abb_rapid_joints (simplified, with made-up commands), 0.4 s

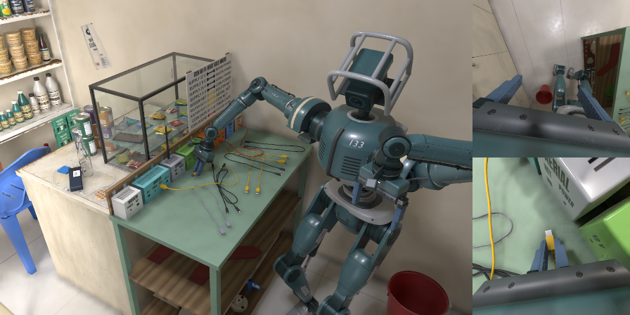R joints 46 98 -89 85 122 -26 -37, 331 -622 795, 42 2 -91, 5 -100 0, 14. L joints -6 124 36 120 -47 94 -135, 307 281 1174, 0 0 -100, 0 -100 0, 110. Torso joints 390. Base. Camera 1037 673 1800, -50 -69 -53, -82 58 2
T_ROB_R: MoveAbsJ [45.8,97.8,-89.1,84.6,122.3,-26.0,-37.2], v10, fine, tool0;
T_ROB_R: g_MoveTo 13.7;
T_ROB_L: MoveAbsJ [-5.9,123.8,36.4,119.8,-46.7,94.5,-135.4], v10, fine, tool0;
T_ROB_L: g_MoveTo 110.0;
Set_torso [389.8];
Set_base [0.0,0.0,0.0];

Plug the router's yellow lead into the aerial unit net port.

T_ROB_R: MoveAbsJ [39.4,103.3,-78.2,93.7,106.2,-27.6,-10.8], v150, fine, tool0;
T_ROB_R: g_MoveTo 0.0;
T_ROB_L: MoveAbsJ [-6.0,123.9,36.5,119.7,-46.7,94.5,-135.5], v10, fine, tool0;
